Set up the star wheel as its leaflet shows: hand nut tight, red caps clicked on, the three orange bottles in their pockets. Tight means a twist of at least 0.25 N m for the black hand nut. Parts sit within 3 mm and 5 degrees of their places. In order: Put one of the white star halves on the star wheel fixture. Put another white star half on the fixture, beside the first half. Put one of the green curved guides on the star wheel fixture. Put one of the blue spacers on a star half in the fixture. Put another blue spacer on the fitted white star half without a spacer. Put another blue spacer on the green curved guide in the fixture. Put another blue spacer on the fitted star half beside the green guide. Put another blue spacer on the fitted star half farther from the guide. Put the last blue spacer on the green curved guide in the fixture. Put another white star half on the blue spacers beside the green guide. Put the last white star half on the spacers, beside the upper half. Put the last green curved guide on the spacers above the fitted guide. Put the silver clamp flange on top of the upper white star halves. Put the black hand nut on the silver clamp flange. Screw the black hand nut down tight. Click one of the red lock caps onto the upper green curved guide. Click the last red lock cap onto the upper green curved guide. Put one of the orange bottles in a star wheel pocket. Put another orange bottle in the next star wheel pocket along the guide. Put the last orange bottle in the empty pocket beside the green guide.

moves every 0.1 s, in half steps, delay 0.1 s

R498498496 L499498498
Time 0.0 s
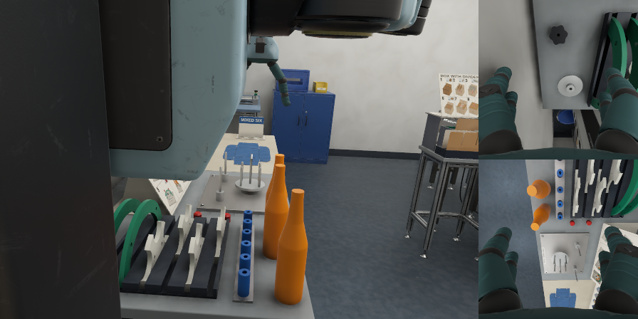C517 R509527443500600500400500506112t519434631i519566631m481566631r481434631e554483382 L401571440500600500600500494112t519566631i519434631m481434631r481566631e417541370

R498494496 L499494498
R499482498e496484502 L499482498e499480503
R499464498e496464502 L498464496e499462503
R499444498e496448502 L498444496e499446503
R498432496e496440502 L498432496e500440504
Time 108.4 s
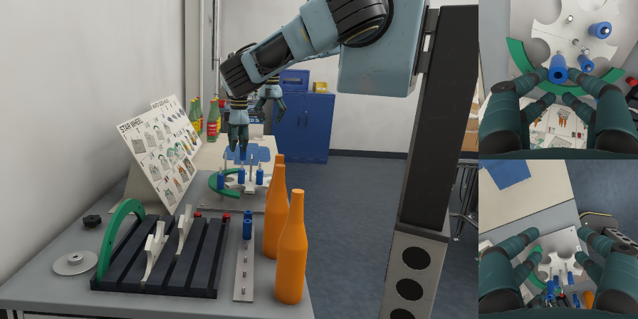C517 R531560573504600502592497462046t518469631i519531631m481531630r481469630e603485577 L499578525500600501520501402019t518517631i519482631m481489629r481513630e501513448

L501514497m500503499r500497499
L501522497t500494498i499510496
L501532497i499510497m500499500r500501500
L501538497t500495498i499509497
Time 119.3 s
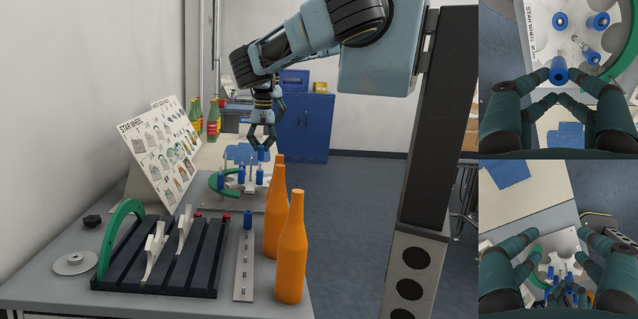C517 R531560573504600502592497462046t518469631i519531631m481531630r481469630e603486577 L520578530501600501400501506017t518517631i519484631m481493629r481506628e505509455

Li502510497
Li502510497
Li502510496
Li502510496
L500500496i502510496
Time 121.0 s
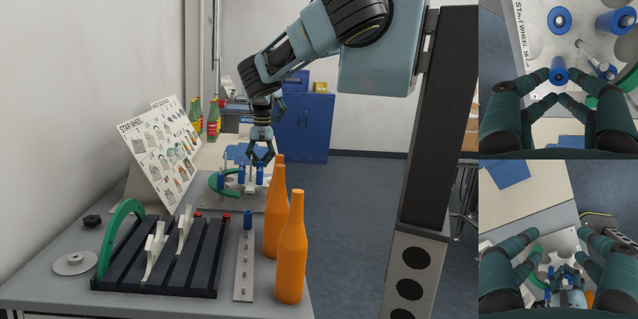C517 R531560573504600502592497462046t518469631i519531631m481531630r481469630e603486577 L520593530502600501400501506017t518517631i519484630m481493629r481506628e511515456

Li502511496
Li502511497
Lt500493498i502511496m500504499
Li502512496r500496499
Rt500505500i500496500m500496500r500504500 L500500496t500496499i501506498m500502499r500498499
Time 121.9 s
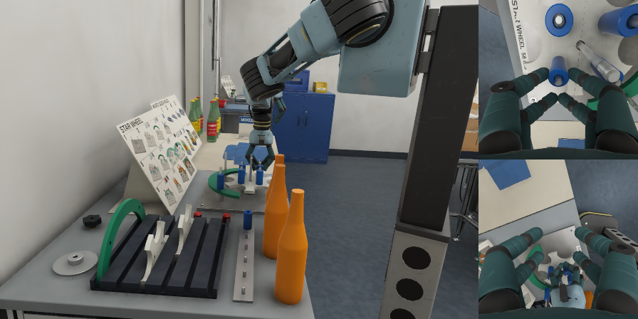C517 R531560573504600502592497462038t518473631i519528631m481528630r481472631e603486577 L520595530501600501400501506021t518519631i519482631m481492628r481507628e512516456

Rt500503500i500496500m500496500r500504500 L501478497i500490500m500485502r500516502e491486504
Rt500499501i500501501m500501501r500499501 L500456496t500504500i500494500m500486502r500514502
Rt500495501 L499426494r500509501
R502500490500498500500 L496400491i500501500m500495501r500505501
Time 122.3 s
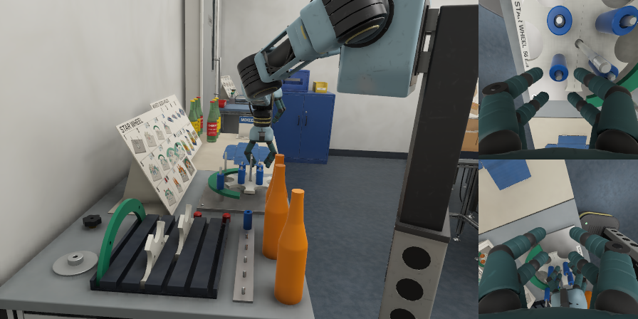C517 R531560573504600502592497462030t518476631i519523631m481523630r481477630e603485577 L520591530501600501400501506037t518527631i519473631m481478630r481522630e511515456

R504504476498494501500 L495380489
R508512450496486502500 L493370485
R511520418495476503500 L491366484
R514528392494466501500 L490366483m500499500e464442493
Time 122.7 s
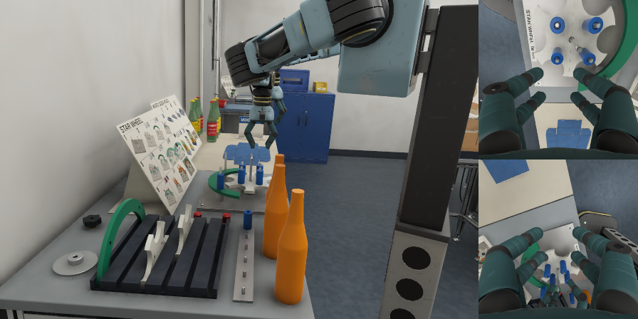C517 R531561569503600501594497466035t518474631i519525631m481525631r481475631e603486577 L518572529501600502400501506036t518526631i519474631m481475631r481525631e503508453

R517532375492460502500 L488368479
R518536368492458502500 L479384468
R519536365490458502500e470516496 L464410451
R517538365490458502500e455514494 L446440430
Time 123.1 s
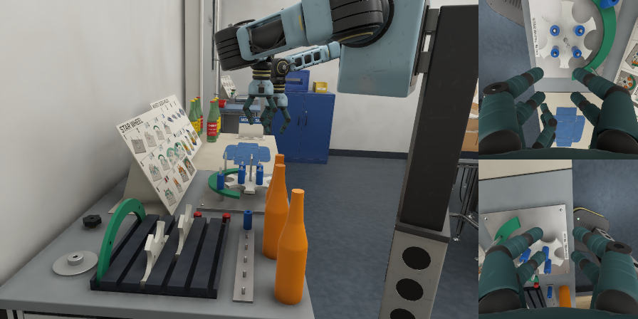C517 R534567550503600498599497487035t518474631i519525631m481525631r481475631e601488576 L516552525501600502400501506035t518526631i519474631m481474631r481525631e496500450

R510538365490458502500e445522490 L430468411
R502538365489458501500e429528484 L420486398
R493538365488458499500e417534477 L415496392
R484538366488458499500e405536467 L414500390
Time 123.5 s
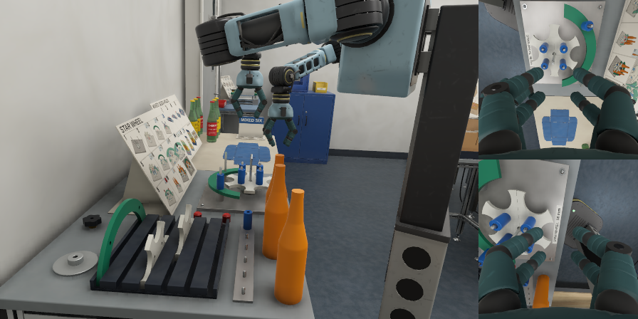C517 R535573528503600493599498511035t518474631i519525631m481526631r481475631e593491575 L505546512501600502400501506035t518526631i519474631m481474631r481525631e487497438

R481540368490458498500 L415500387
R478538367491458500500 L416500389
R478538367491458500500 L416500389
R474538367491460500500 L414500390
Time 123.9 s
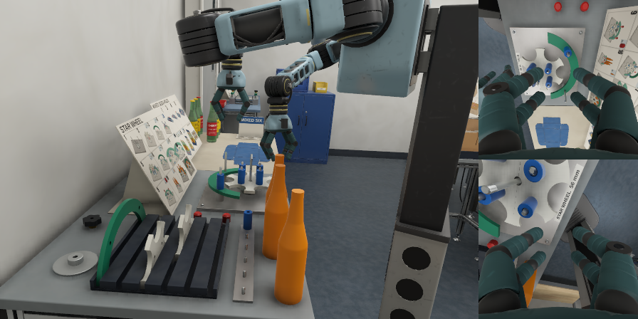C517 R532580506507599489594497535035t518474631i519525631m481526631r481474631e577498568 L491546494501600502400501506035t518526631i519474631m481474631r481525631e480497419

R466538370490460498500 L414500390
R457538374490460498500 L414500390
R449538376490458498500 L417500391
R444538378492458497500 L417500393
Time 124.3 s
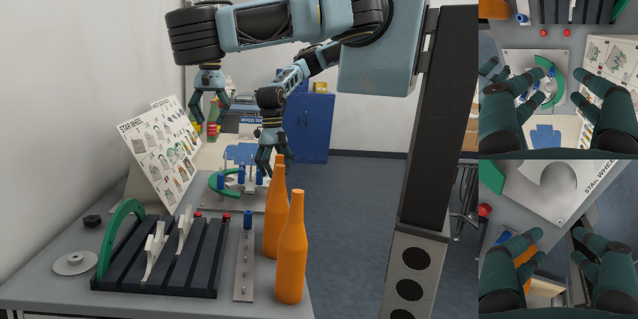C517 R527587485512598486583498556035t518474631i519525631m481526631r481474631e561505555 L477546476502600502400502506035t518526631i519474631m481474631r481525631e479497401

R440538380492458497500 L419498396
R441536382492460497500 L429498409e515482432
R443534385492460497500 L448498431
R450530402493466499500 L469498457
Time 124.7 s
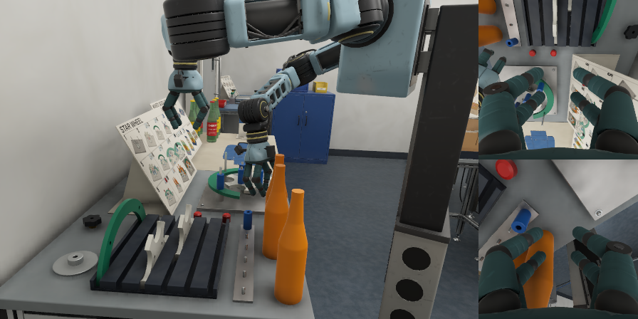C517 R517593465519597486567498574035t518474631i519525631m481526631r481474631e550512535 L464546460502600502400502506035t518526631i519474631m481474631r481525631e482495386

R461522425494474501500 L486498480
R476520452496484502500
R487526477
R495534494498496501500
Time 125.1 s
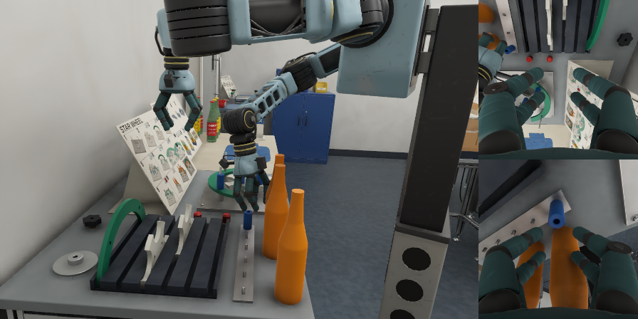C517 R511597453522596486556499583035t518474631i519525631m481526631r481474631e546516516 L461546455502600501400502506035t518526631i519474631m481474631r481525631e483493382

R500538500
R501532502
hold
R503508501
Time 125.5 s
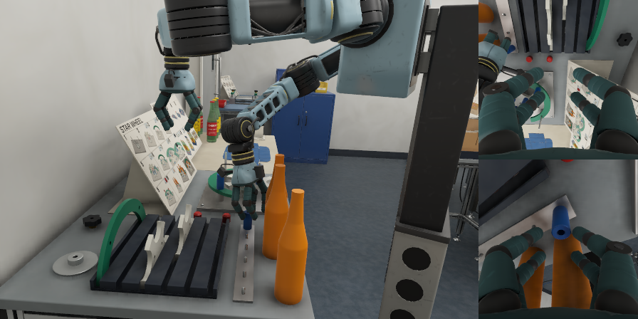C517 R511603452523596486555500584035t518474631i519525631m481526631r481474631e547518511 L461546456502600501400502506035t518526631i519474631m481474631r481525631e483493382

hold
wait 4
R503500503
R504500505 L506498504
hold
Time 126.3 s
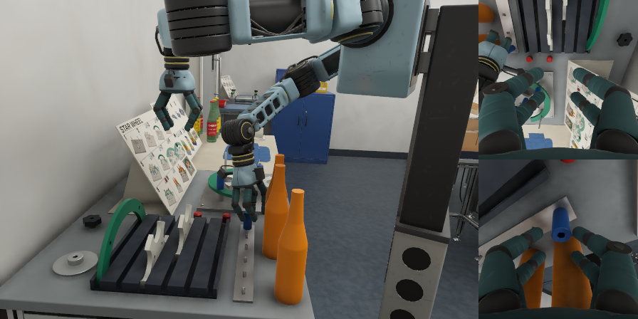C517 R511604452522596486555500584035t518474631i519525631m481526631r481474631e547519510 L461546456502600501400502506035t518526631i519474631m481474631r481525631e483493382

hold
R503498503
hold
hold
R504502500t500505500i500495500m500495500r500505500
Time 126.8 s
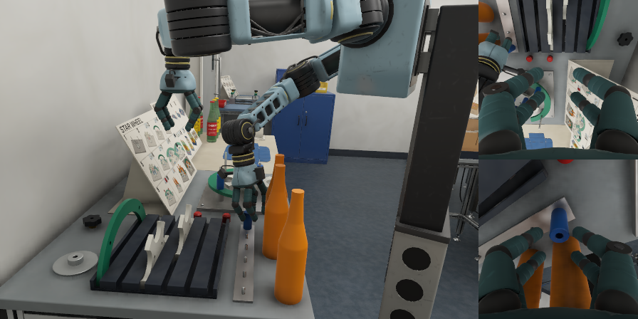C517 R511604453522596486555500584035t518474631i519525631m481526631r481474631e547519511 L461546456502600501400502506035t518526631i519474631m481474631r481525631e483493382

R505506502501500502500t500511500i500494500m500490500r500510500
R505506502m500495500r500505500
Rt500505500i500494500m500495500r500505500
Rt500503500i500494500m500496500r500504500
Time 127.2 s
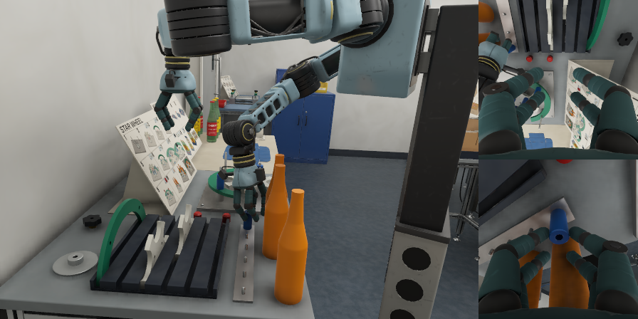C517 R511605453522597486555500584021t518483631i519520631m481519631r481481631e547519511 L461546456502600501400502506035t518526631i519474631m481474631r481525631e483493382

Rt500507497i500488496m500488496r500513496
Rt500515493i500478490m500478490r500522490
Rt500518492i500475488m500476488r500524488
Rt500514494i500479490m500487493r500513493
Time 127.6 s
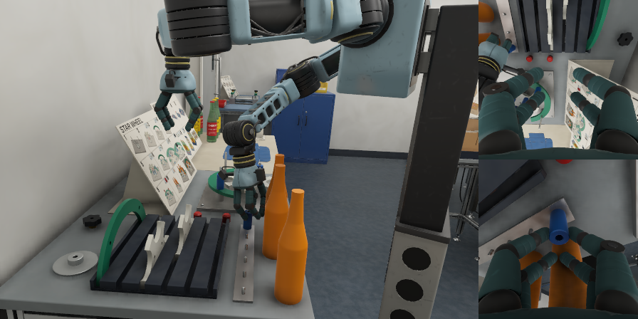C517 R511605453522597486555500584016t518485630i519518631m481506627r481494627e548519511 L461546456502600501400502506035t518526631i519474631m481474631r481525631e483493382

Rt500511496i500481492m500493497r500507497
Rt500510496i500483492m500495497r500505497
Rt500509497i500484493m500495498r500504498
Rm500496498
Ri500484494
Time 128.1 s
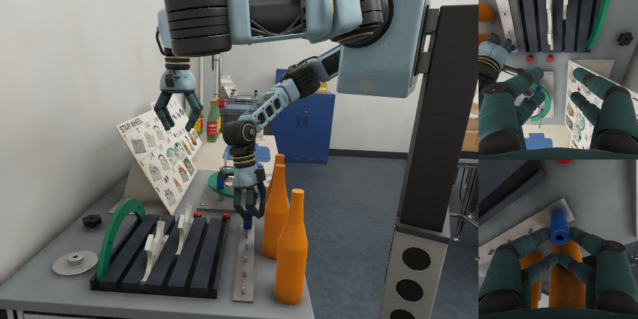C517 R511605453522597486555500584017t518485630i519518631m481506627r481494627e548519511 L461546456502600501400502506035t518526631i519474631m481474631r481525631e483493382

R503492501 L504506498t500497499i500504499m500504499r500496499
R503480501 L506516493t500488497i500517495m500517495r500483495
R502464508500502500500 L509538482t500496499i500506499m500506499r500494499
R497446523500506500500 L513564470498500501500t500487496i500519494m500519494r500481494
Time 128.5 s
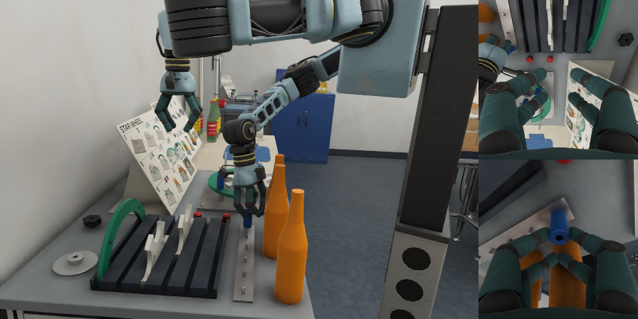C517 R511603453521597486555500584017t518485630i519518631m481506627r481494627e547519512 L462548455502600501400502506022t518520630i519482629m481481629r481518629e483494382

R491438548500514500500 L516588458t500504502i500494503m500494503r500506503
R484440580500520500500 L519602451499500503500t500504502
R478448605501528497500 L520608449499500503500
R475454622501532497500 L520610447
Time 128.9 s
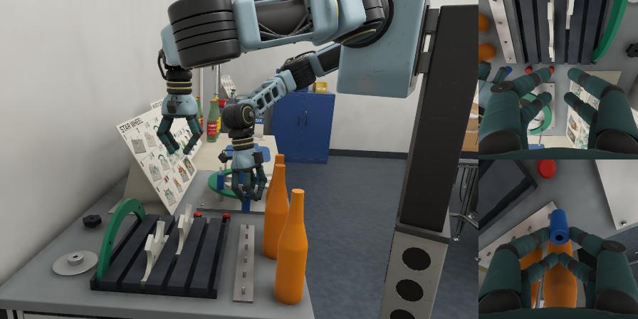C517 R509594461520597484561500579017t518485630i519518631m481506627r481494627e546514521 L464562449501600501400501506022t518520631i519482630m481481631r481518630e486497377

R473458627501534497500 L520610447499500503500m500498500
R471460632502534499500 L520606447
R472460630502534499500 L518592454499500503500
R472460630502534499500 L515570465
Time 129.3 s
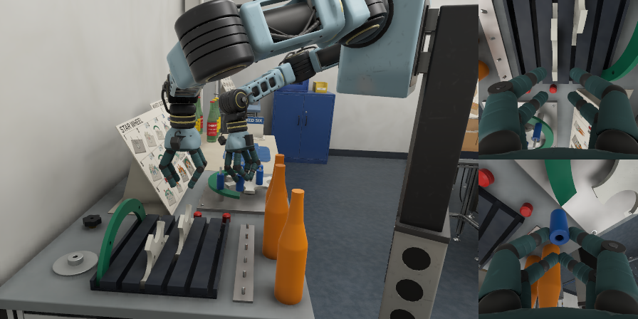C517 R504587482517597481575499566017t518485630i519518631m481506627r481494627e549509537 L466580440500600500400500506027t518522631i519478631m481478631r481521631e489501372

R472460630502534499500 L510546478
R473460632501534497500
R471460632502534499500 L505508496
R472460630502532499500
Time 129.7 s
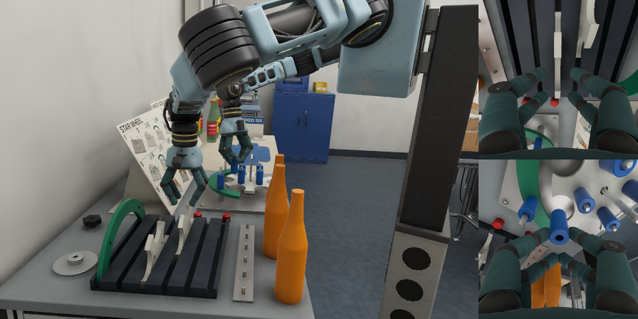C517 R498581503514597479587498550017t518485630i519518631m481506627r481494627e555505548 L467588437500600500400500506027t518522631i519478631m481478631r481521631e491503370

R472460630502532499500
R472460630502534499500
R473464623502532499500
R476472610502530499500
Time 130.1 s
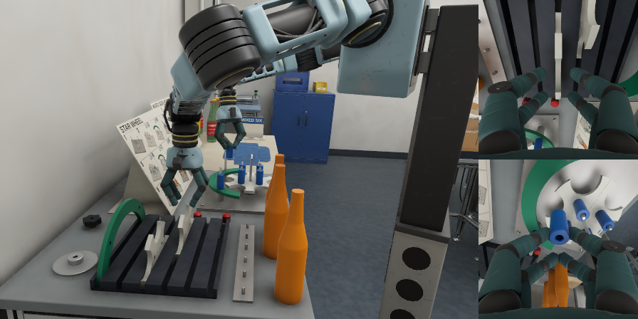C517 R493575524510597477594498533017t518485630i519518631m481506627r481494627e559501555 L468588436500600500400500506027t518522631i519478631m481478631r481521631e491503370

R483484587502522499500
R491496557502514499500
R496504530502508499500
hold
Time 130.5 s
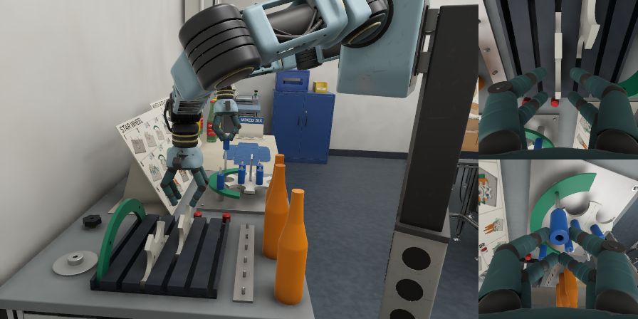C517 R489572538508597476598497521017t518485630i519518631m481506627r481494627e559499556 L468588436500600500400500506027t518522631i519478631m481478631r481521631e491503370

hold
hold
hold
R504502498 L504510498e495500509
R504506498 L504522498497500499500
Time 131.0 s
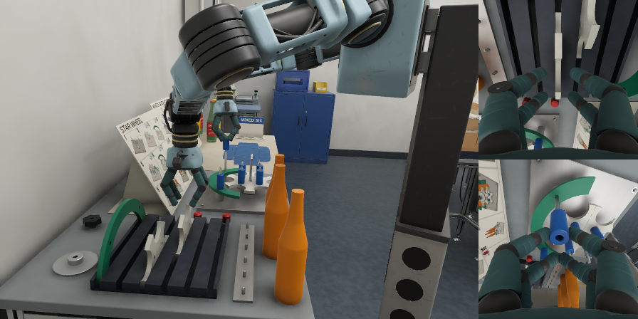C517 R489573538508597477598496520017t518485630i519518631m481506627r481494627e559500555 L468588436500600500400500506027t518522631i519478631m481478631r481521631e491503370

R504514498 L503540497
R504524498 L502554499
R502536499 L502562499
R502548499 L503564501t500495500i500505500m500505500r500494500
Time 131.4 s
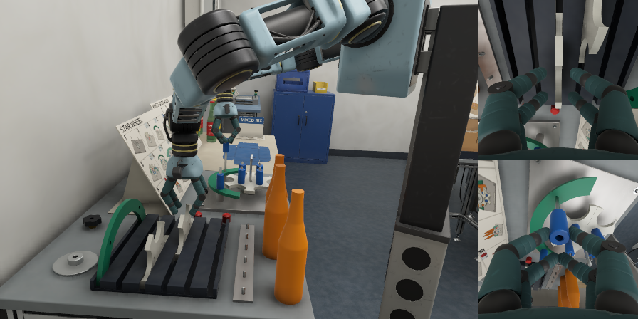C517 R489576538508597477598496520017t518485630i519518631m481506627r481494627e559501555 L468595436501600499400501506027t518522631i519478631m481478631r481521631e491504372

R504564500 L504556498
R504576500 L504546498t500495500i500506500r500494500
R504576500 Lt500495500i500506500m500505500r500494500
R504564500 L503512501t500495500i500505500m500505500r500494500
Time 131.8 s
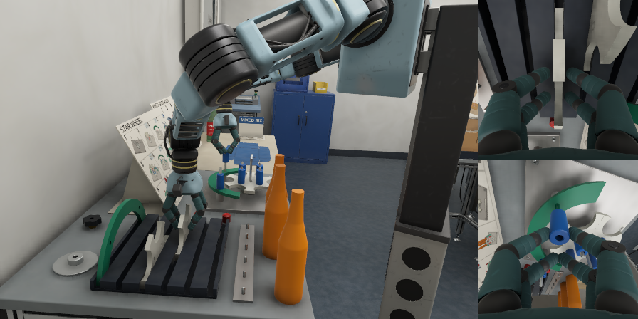C517 R489586538509597476598496520017t518485630i519518631m481506627r481494627e557505551 L468604436501600498400501506017t518517631i519483631m481483631r481516631e491509375

R503542501 Lt500495500i500506500m500505500r500494500
Lt500495500i500506500m500505500r500494500
Lt500495500i500506500m500505500r500496500
Lt500499500i500500499m500502500r500499499
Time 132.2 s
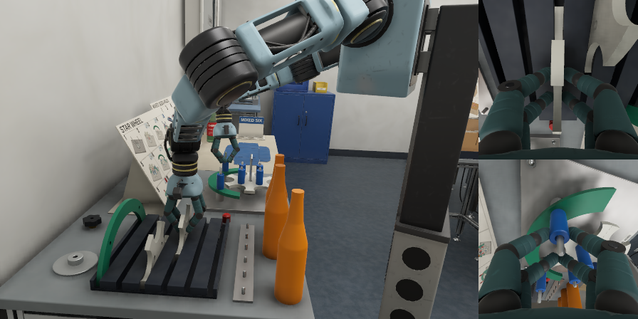C517 R489593538509597476598496520017t518485630i519518631m481506627r481494627e555509546 L468605436500600499400500506007t518512631i519488632m481487631r481511632e491509376

Lt500491495i500516492m500514493r500483491
Lt500481489i500530482m500528483r500469481
Rt500504498i500492497m500498499r500502499 L502492499t500475484i500539472m500537473r500461471
R504498500t500499500i500499500m500501500r500501500 L502480499m500536474r500462472
Rt500498500i500502500m500502500r500498500 L503458501t500477486i500537473r500463473
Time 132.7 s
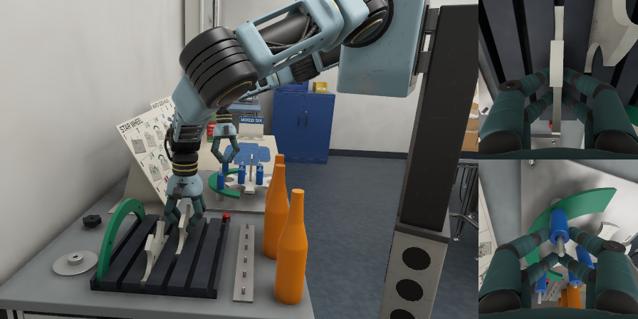C517 R489593538508597477598496520017t518485630i519518631m481506627r481494627e555510546 L468605436500600499400500506003t518509630i519490631m481489631r481509631e491509376

Rt500496500i500504500m500504500r500496500 L503432501
Rt500491501i500509500m500512502r500487502 L503418503501498497500
Rt500491501i500509500m500514503r500485503 L501414506501494493500
Rt500494501i500504500m500513503r500486503 L497428517502486486500
